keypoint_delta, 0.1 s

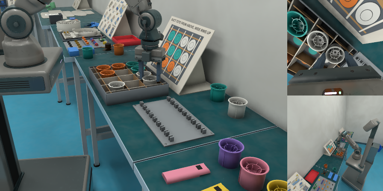R 23 409 1038, 0 100 0, 92 0 -40, 61. Base. Camera 1236, 0 43 90, 100 1 0

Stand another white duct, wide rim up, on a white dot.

R500505501510501495491501504 B500500500
